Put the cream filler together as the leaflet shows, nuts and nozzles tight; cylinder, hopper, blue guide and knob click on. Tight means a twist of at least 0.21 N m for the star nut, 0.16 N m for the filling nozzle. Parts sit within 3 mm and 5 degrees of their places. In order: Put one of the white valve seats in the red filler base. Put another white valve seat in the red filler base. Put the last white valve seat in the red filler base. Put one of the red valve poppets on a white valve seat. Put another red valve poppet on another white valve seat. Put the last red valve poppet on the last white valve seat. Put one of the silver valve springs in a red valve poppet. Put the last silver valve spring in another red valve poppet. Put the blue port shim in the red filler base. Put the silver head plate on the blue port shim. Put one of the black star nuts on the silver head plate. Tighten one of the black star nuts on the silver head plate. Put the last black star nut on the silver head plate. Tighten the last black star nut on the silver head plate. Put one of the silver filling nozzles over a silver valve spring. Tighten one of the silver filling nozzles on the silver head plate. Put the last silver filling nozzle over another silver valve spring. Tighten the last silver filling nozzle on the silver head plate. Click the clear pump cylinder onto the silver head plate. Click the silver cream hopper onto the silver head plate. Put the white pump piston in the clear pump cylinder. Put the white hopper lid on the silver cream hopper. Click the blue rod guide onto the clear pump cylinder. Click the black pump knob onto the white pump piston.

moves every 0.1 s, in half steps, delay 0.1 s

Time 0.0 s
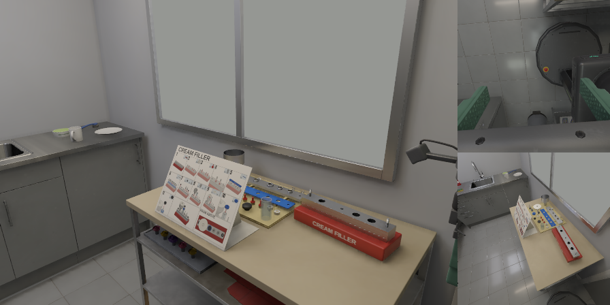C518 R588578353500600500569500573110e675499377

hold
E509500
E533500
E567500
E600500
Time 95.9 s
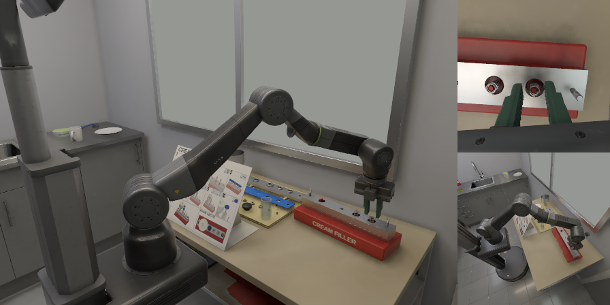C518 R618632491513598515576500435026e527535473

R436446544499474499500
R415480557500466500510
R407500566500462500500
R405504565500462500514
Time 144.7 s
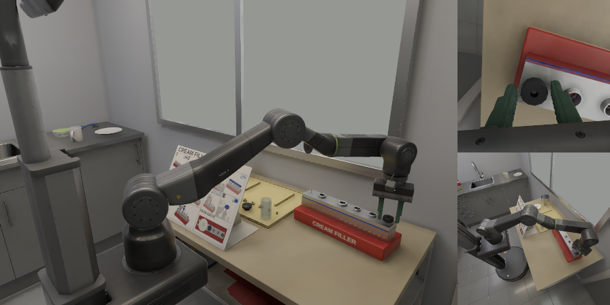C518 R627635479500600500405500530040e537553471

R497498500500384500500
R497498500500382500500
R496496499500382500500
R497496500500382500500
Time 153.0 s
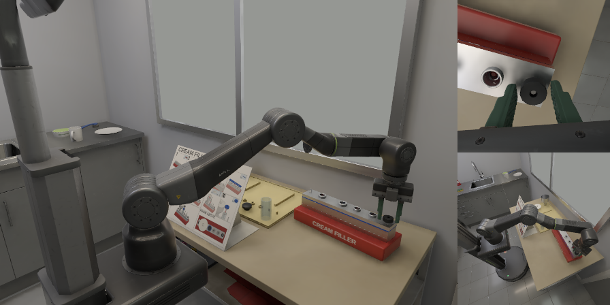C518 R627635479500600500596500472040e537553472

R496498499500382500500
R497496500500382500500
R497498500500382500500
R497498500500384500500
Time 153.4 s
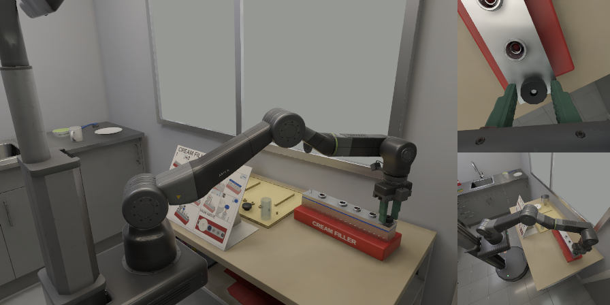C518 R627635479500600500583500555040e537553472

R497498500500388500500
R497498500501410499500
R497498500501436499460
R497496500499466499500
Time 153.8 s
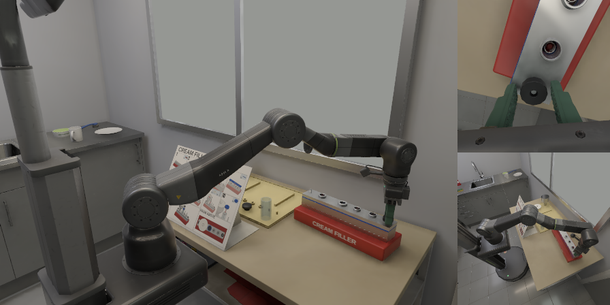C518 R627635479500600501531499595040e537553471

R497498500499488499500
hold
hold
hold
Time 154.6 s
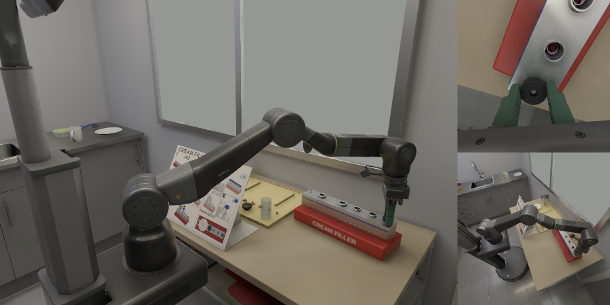C518 R627635479500600500545500589030e537553472

R497496500500606500500
R497496500501614499500
R497498500501616499500
R497498500501618499500
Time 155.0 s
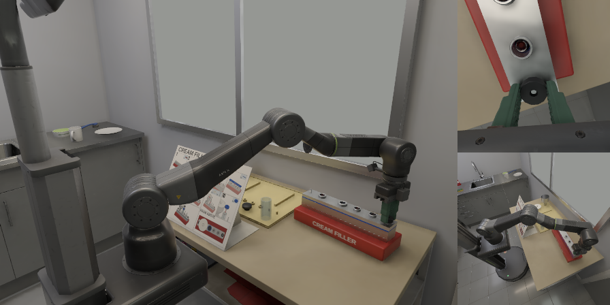C518 R627635479500600500596500529030e537553472

R497498500501620499500
R497498500501618499500
R497498500500618500500
R497498500500618500500
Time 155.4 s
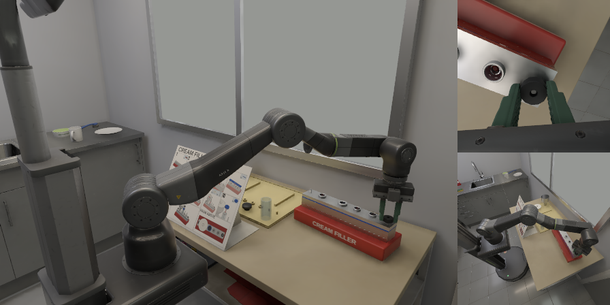C518 R627635479500600500583500445030e537553472

R497498500499618499500
R497498500499618499500
R497498500499618499500
R497498500499618499500
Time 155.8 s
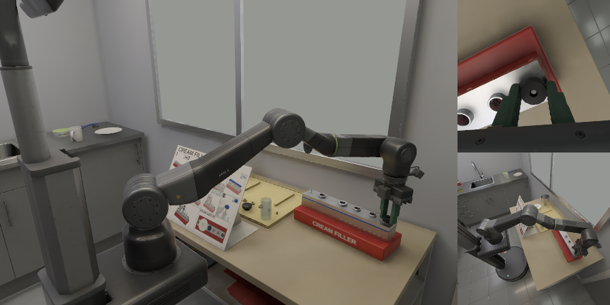C518 R627635479500600500511500401030e537553472

R499498499499618499500
R499498499499618499500
R499498499499618499500
R499498499500620500500
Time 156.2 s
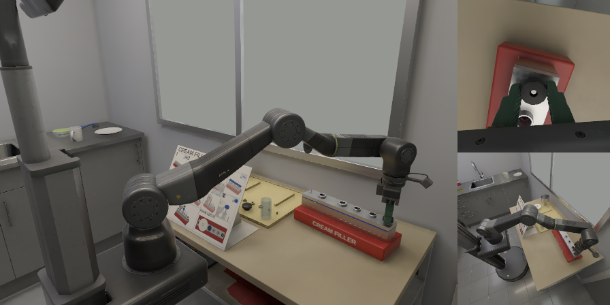C518 R627635479500600500431500427030e537553472

R497498500500620500500
R497498500500618500500
R497498500500618500500
R497498500500616500500
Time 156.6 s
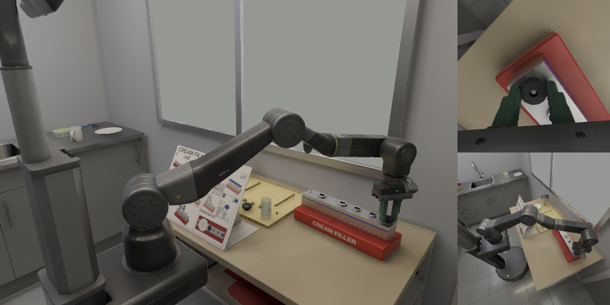C518 R627635479500600500400500507030e537553472

R497498500500612500500
R497498500500590500500
R496498499500564500500
R496498499500534500500
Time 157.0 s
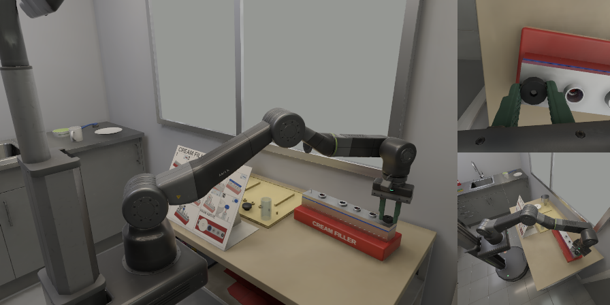C518 R627635479500600500426500567030e537553472

R496498499500512500500
hold
hold
R497498500500500500510
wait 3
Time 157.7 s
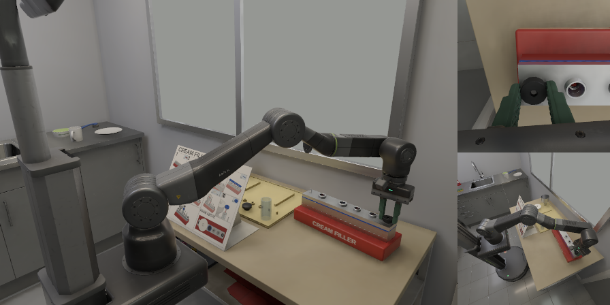C518 R627635479500600500429500571030e537553472

hold
hold
R497496500500486500500
R497496500500460500500
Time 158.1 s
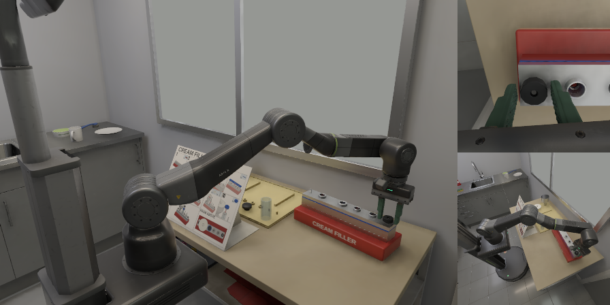C518 R627635479500600500427500568040e537553472

R497498500500430500500
R497498500500404500500
R497498500500388500500
R496496499500384500500
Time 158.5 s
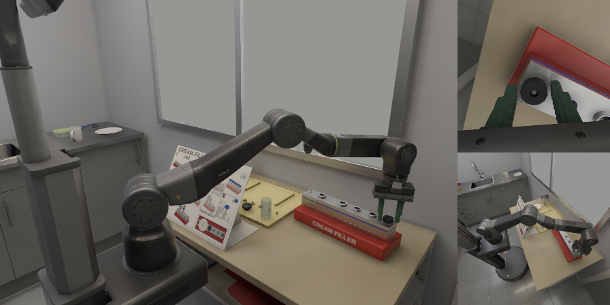C518 R627635479500600500400500510040e537553472

R496498499500382500500
R497498500500382500500
R497498500500382500500
R497496500500382500500
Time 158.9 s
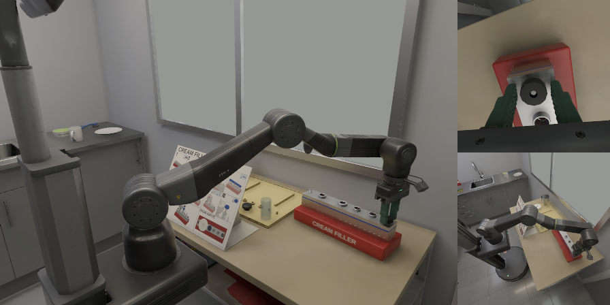C518 R627635479500600500429500430040e537553472

R497496500500382500500
R497498500500382500500
R497498500500382500500
R497498500500382500500
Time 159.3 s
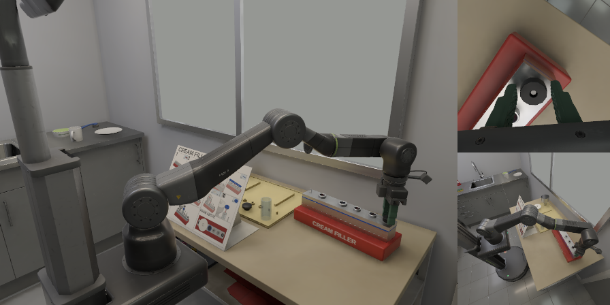C518 R627635479500600500508500400040e537553472

R497498500500382500500
R497498500500382500500
R497498500500382500500
R497498500500382500500
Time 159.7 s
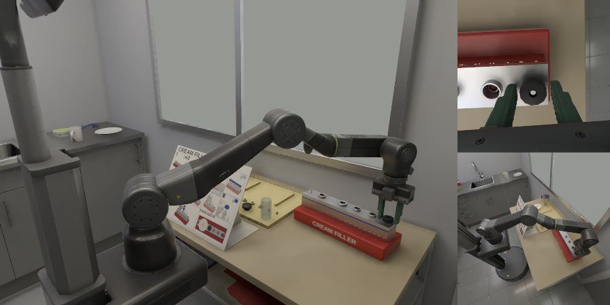C518 R627635479500600500582500442040e538554472

R497498500500382500500
R497496500501382499500
R496496499501382499500
R496496499499382499500
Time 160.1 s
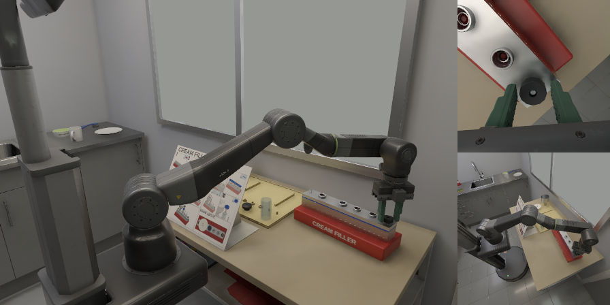C518 R627635479500600500597500525040e537553472

R497498500499382499500
R497498503500384500500
R497498500500398500500
R497498500500422500500
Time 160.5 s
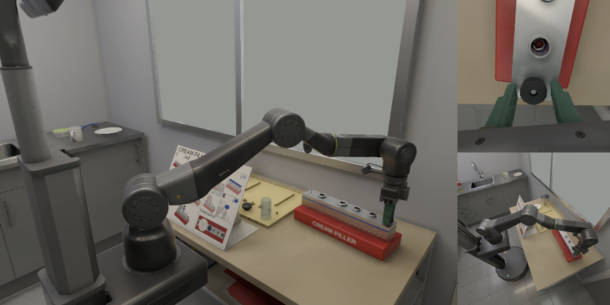C518 R627635479500600500547500588040e537553472

R497498500500452500460
R497498500500478500500
hold
hold
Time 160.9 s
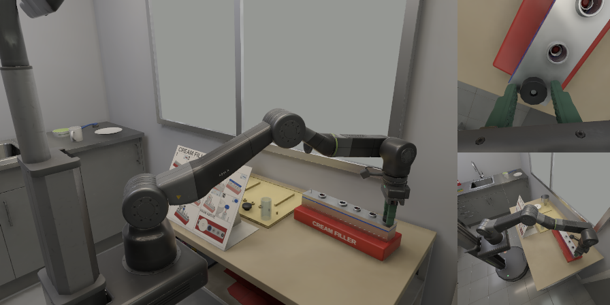C518 R627635479500600500526500597030e537553472

hold
hold
R497496500501514499500
R497496500501536499500
R497498500501564499500
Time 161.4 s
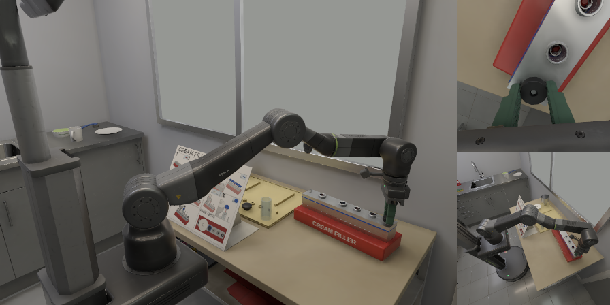C518 R627635479500600500533500594030e537553472

R497498500501590499500
R497498500500604500500
R497498500500610500500
R497498500500612500500
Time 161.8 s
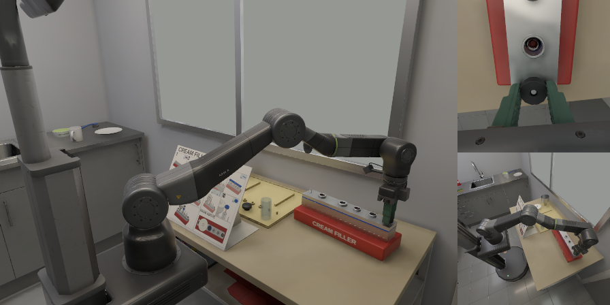C518 R627635479500600500584500554030e537553472

R497498500500612500500
R497498500499610499500
R497498500499610499500
R497498500500612500500
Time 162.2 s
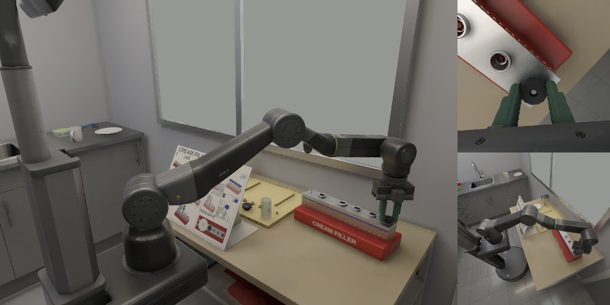C518 R627635479500600500597500475030e537553472

R497498500500612500500
R497498500500612500500
R497498500500610500500
R497498500500610500500
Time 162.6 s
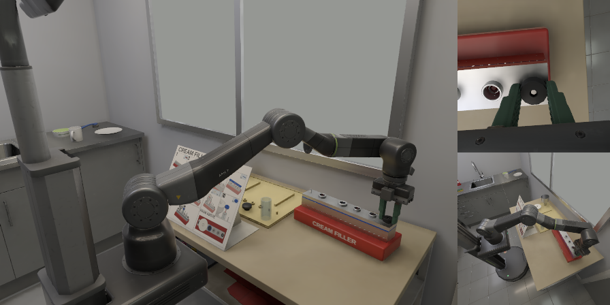C518 R627635479500600500547500412030e537553472

R497498500500612500500
R497498500500612500500
R497498500500612500500
R499498499500612500500
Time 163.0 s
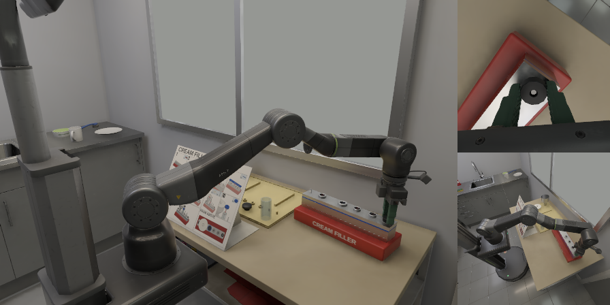C518 R627635479500600500467500405030e537553472

R499498499500610500500
R499498499500610500500
R497498500500612500500
R497498500500612500500
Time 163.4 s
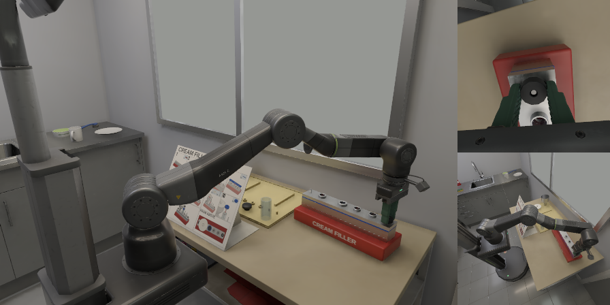C518 R627635479500600500409500459030e538553472

R497498500500610500500
R497498500500596500500
R497498500500574500500
R497498500499546499500
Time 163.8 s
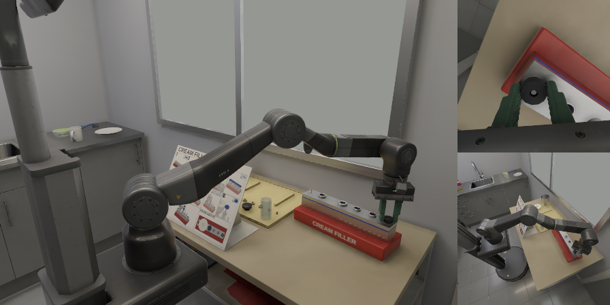C518 R627635479500600501405499530030e537553472

R497498500499522499500
hold
hold
R496498499500504500510
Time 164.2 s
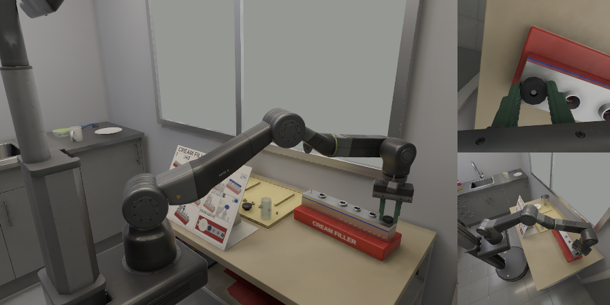C518 R627635479500600500410500543030e537553472

R496498499500504500509
hold
hold
hold
hold
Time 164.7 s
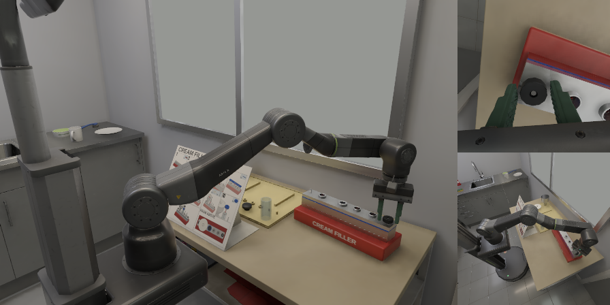C518 R627635479500600500410500544039e537553472

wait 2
R497482500
R494466500
R477450495
R460448493
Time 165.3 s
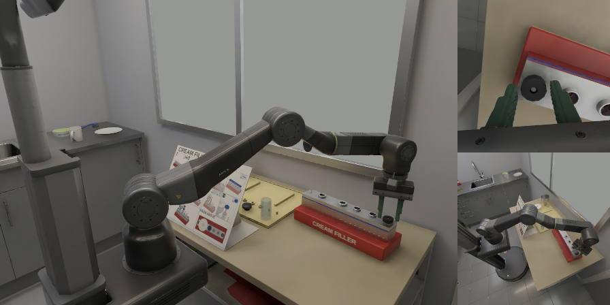C518 R627631479500600500410500544039e535548471

R462462491
R472486495
R486500498
R494498500
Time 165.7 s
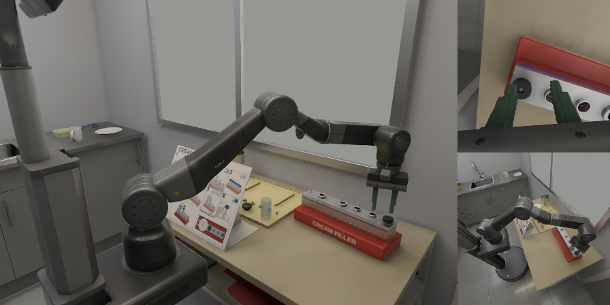C518 R620625477500600500410500544039e531540470

hold
hold
B500504500
B500517500
B500532500
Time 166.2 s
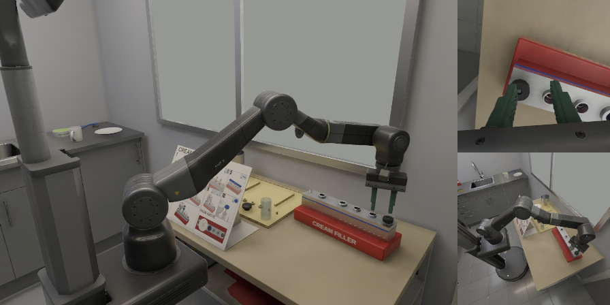C518 R619625478500600500410500544039e529540472

B500542500
B500542500
B500532500
B500515500
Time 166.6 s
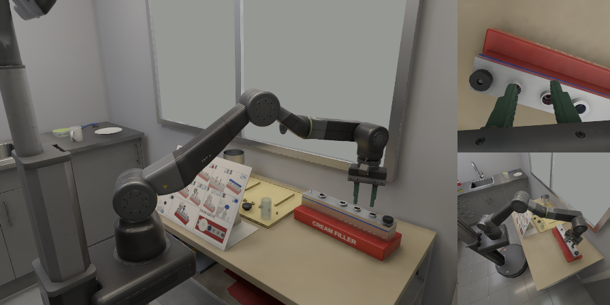C518 R607625491500600500410500544039e518540484

hold
hold
hold
hold
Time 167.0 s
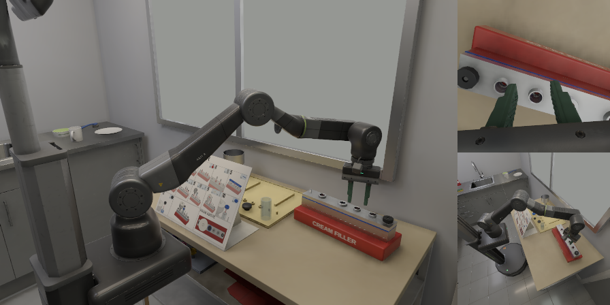C518 R607625491500600500410500544039e517540484

hold
hold
hold
R482500510500498500500
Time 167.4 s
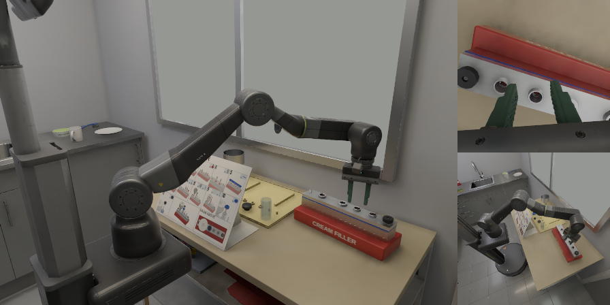C518 R606625492500600500410500544039e517540484

R462502522500494500500
R436504538500490500500
R416506550500488500500
R405508556500486500500
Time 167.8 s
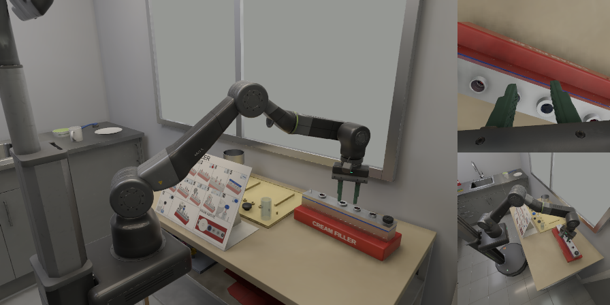C518 R595627499500600500408500538039e510531488

R402508559500484500500
R402510559500484500500
R402510559500486500500
R402510559500486500500
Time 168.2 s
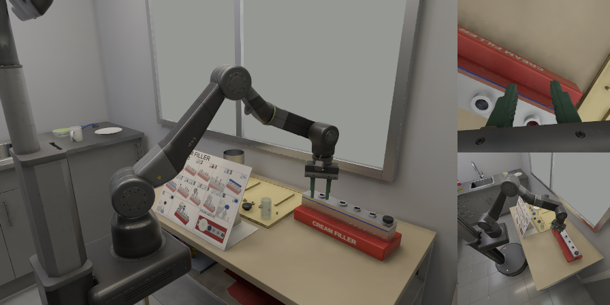C518 R574629512500600500404500528039e498520494

R402508559500484500500
R402510559500484500500
R402510559500486500503
R402510559501486501500
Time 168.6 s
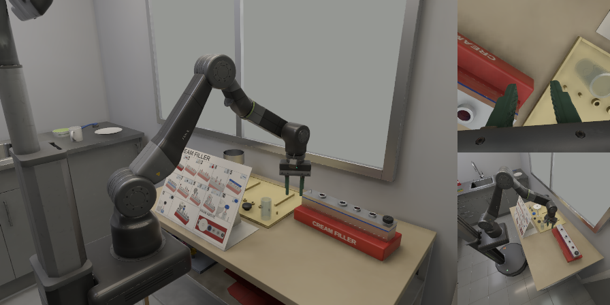C518 R554632525501600500401501517039e486514500

R404510558501486501500
R404510558500486500500
R402510559500484500500
R402510559501484501500
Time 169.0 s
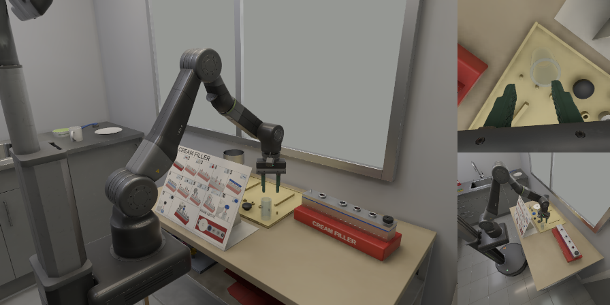C518 R533634538501600500400501506042e476510506

R404510558501484501500
R404510558500486500500
R404512558500486500500
R408520556501486501500
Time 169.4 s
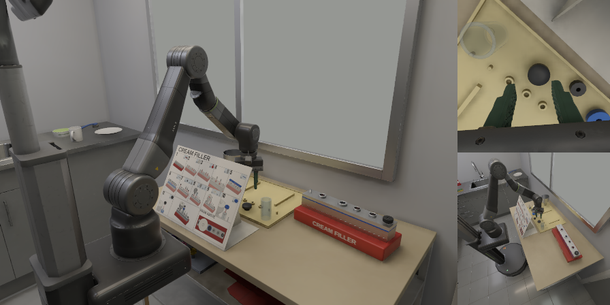C518 R513637550501600500400501495042e465508512

R414532553501486501500
R432554540499488501500
R453572527500492500500
R476564513
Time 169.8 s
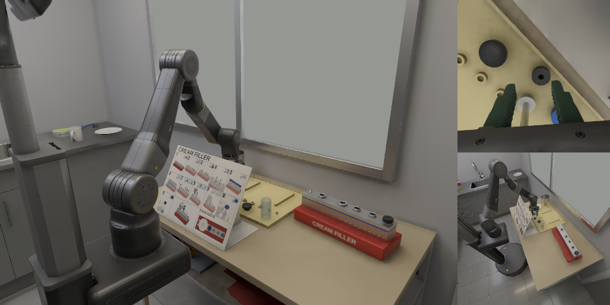C518 R498648560501600499401501486042e460513523

R492542503
R499518499501500501500
hold
R500498497
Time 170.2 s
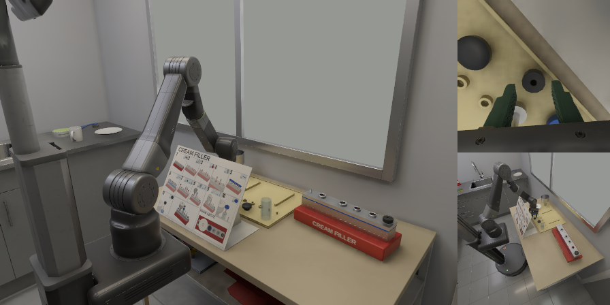C518 R497654560500600500401500486042e461517526

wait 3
R501500499
R503500497
hold
hold
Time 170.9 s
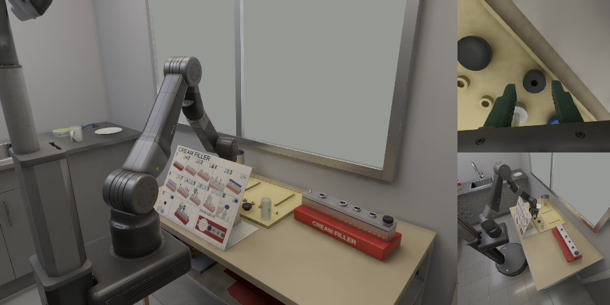C518 R498654560500600500401500486042e462517526

hold
R497510497
R497520497500502500500
R497524497
R499522499
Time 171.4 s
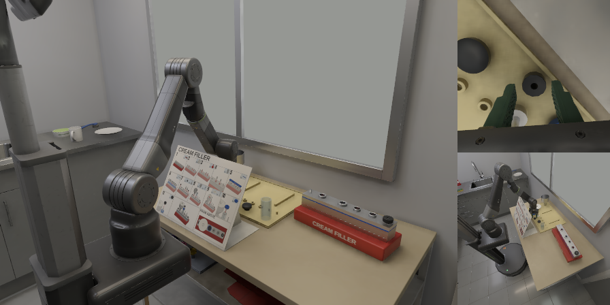C518 R497657560500600500401500486042e462519528

R500514497
hold
hold
R499498499500500500460
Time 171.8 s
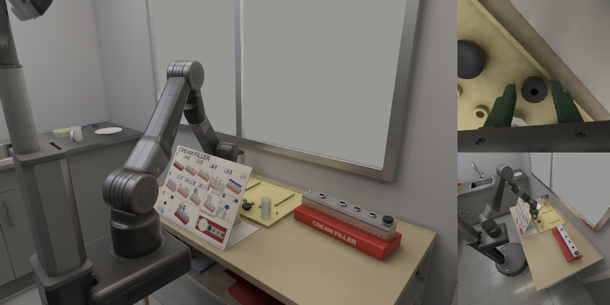C518 R497659560500600500401500487042e463520529

R499498499500500500460
R499498499500500500460
hold
hold
R500498497500500500490
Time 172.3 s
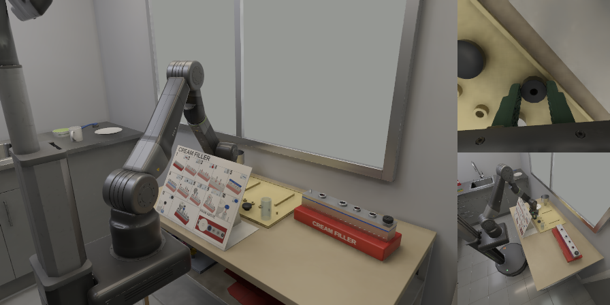C518 R497659560500600500401500487030e463520529

R500498497500500500490
R500500497501500499490
R499500499
R499498499500500500500
hold
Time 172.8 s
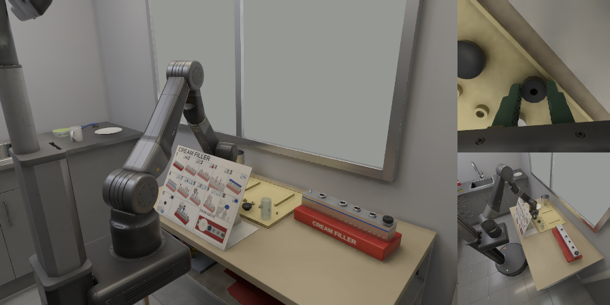C518 R497659560501600500401500487030e463520529

hold
hold
R500482497
R503462497500496500500
R515446493500474500500
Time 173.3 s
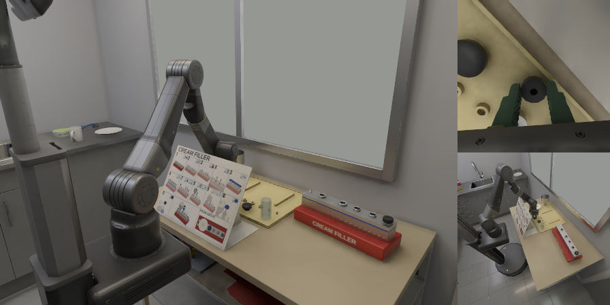C518 R497656560500600500401500485030e462518527

R531444488500448500500
R544456486500430500500
R549470486500420500500
R551480485500416500500
